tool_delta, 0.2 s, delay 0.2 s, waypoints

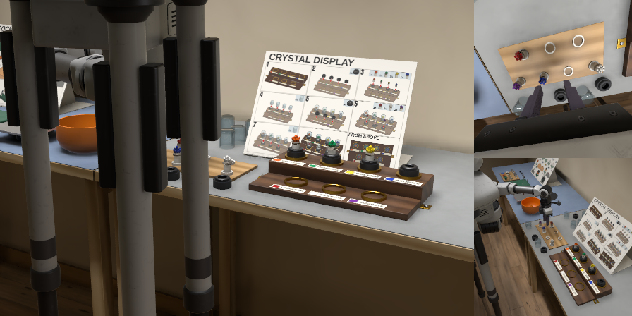R -122 438 1708, 1 100 0, 87 0 -50, 42. Base. Camera 1355, 0 29 96, 100 0 0

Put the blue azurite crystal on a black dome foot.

R492470526499499500500 B500500500
